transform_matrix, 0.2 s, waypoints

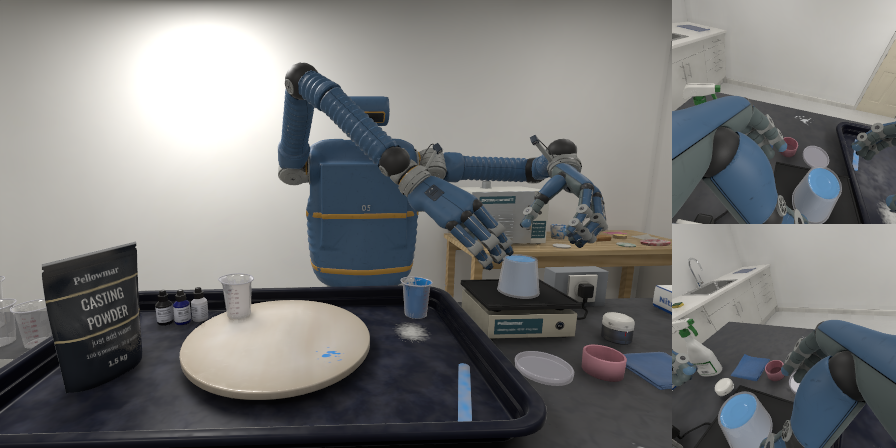R 685 259 237, -14 63 -76, 99 16 -5, 109, tips 26 8 198, 37 143 200, 7 143 199, -22 143 194. L 607 468 262, 20 -62 -76, -93 -36 5, 110, tips 26 -7 198, 37 -142 200, 7 -143 199, -22 -143 194. Camera 1577 -138 452, -98 2 -18, 2 100 -1
right matrix: -0.091 0.986 -0.141 0.685 0.761 0.160 0.629 0.259 0.642 -0.050 -0.765 0.237; gripper: 0.109; thumb: 0.026 0.008 0.198; index: 0.037 0.143 0.200; middle: 0.007 0.143 0.199; ring: -0.022 0.143 0.194
left matrix: 0.299 -0.933 0.198 0.607 -0.702 -0.356 -0.617 0.468 0.646 0.046 -0.762 0.262; gripper: 0.110; thumb: 0.026 -0.007 0.198; index: 0.037 -0.142 0.200; middle: 0.007 -0.143 0.199; ring: -0.022 -0.143 0.194

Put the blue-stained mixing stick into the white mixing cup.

right matrix: -0.092 0.984 -0.150 0.691 0.763 0.166 0.624 0.233 0.639 -0.057 -0.767 0.268; gripper: 0.110; thumb: 0.026 0.007 0.198; ring: -0.022 0.144 0.194
left matrix: 0.297 -0.937 0.184 0.587 -0.705 -0.345 -0.619 0.492 0.644 0.054 -0.763 0.304; index: 0.037 -0.143 0.200; middle: 0.007 -0.143 0.200
